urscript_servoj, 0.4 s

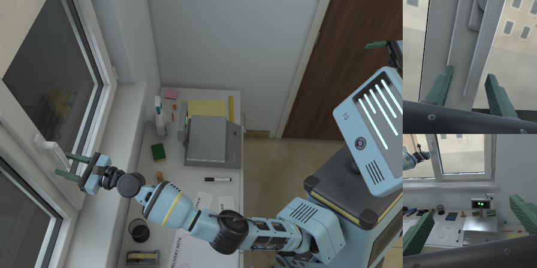R joints 59 73 34 116 -53 75 -8, 298 -350 1444, 59 81 -7, 80 -57 16, 110. L joints -18 130 26 43 -117 13 60, 635 747 1470, 83 54 9, 55 -84 1, 47. Torso joints 468. Camera 17 747 2316, 43 -36 -83, -65 -76 0
servoj([1.0329, 1.2676, 0.5848, 2.0320, -0.9216, 1.3064, -0.1337]) # right
rq_move(0) # right
servoj([-0.3129, 2.2713, 0.4525, 0.7464, -2.0383, 0.2193, 1.0411]) # left
rq_move(147) # left
set_torso([0.468])

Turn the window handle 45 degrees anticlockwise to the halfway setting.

servoj([1.0344, 1.2703, 0.5837, 2.0352, -0.9204, 1.3032, -0.1307]) # right
servoj([-0.3106, 2.2680, 0.4504, 0.7467, -2.0347, 0.2166, 1.0366]) # left
rq_move(255) # left
